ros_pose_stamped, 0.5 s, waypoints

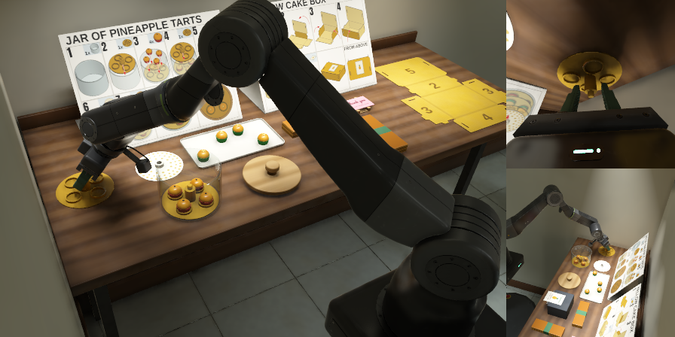R 687 428 37, 37 43 -83, -76 65 0, 40. Base. Camera -199 518 739, 67 -40 -63, -48 -87 4
pose: {position: {x: 0.6868, y: 0.4279, z: 0.0369}, orientation: {x: -0.398, y: 0.869, z: 0.122, w: 0.268}}
gripper: {position: 0.0403}
base: {forward: 0.0000, left: 0.0000, turn_left: 0.000}

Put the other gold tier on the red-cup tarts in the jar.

pose: {position: {x: 0.6887, y: 0.4314, z: 0.0329}, orientation: {x: -0.403, y: 0.866, z: 0.124, w: 0.268}}
base: {forward: -0.0001, left: 0.0003, turn_left: -0.001}
